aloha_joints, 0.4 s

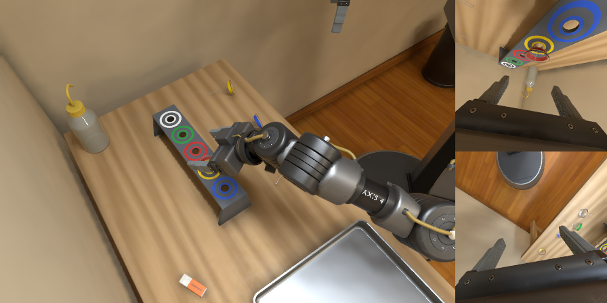R joints 146 -9 -132 99 -29 47 -156, 456 17 293, 0 0 -100, 0 100 0, 110. L joints 54 47 -33 85 -55 -24 74, 730 365 166, 78 -28 -56, 34 94 0, 87. Torso joints 739. Camera 589 790 802, 12 -55 -83, -99 -14 -4
[0.938, 0.812, -0.573, 1.489, -0.958, -0.426, 1.288, 0.79, 2.547, -0.159, -2.296, 1.728, -0.512, 0.825, -2.730, 1.00, 0.739]

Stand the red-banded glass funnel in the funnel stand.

[0.846, 0.806, -0.616, 1.457, -0.807, -0.398, 1.197, 0.64, 2.548, -0.158, -2.296, 1.728, -0.512, 0.826, -2.731, 1.00, 0.738]
